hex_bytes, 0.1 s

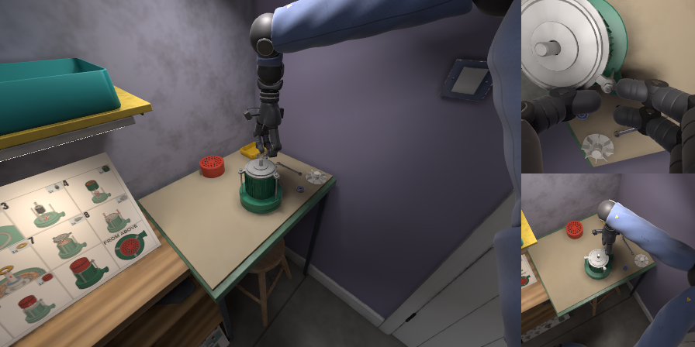R 23 368 616, -2 99 -10, -37 9 93, 12, tips 0 -18 159, 15 17 160, -15 16 160. Base. Head -8 36. Camera 534, 0 60 80, 100 0 0

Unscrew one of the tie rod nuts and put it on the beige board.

7FB7F88197CC7DF8A3EC1800800800800800800800800800800800800800800
